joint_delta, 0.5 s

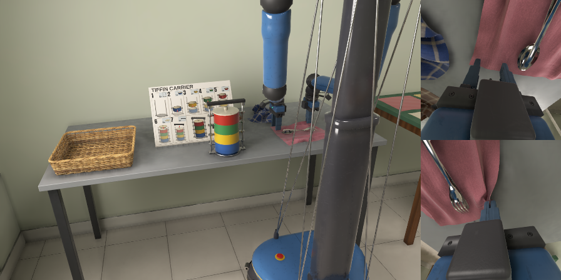R joints -12 0 88 -1 -84 -77, 439 -142 35, 7 0 -100, 100 -1 7, 2. L joints -26 8 76 0 -84 -65, 445 42 25, 1 0 -100, -100 1 -1, 46. Torso joints 806. Base. Camera -1108 702 715, 89 -17 -42, -21 -98 -4

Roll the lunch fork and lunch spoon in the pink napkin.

R500500499500500500501 L504530438501528497500 B500500500
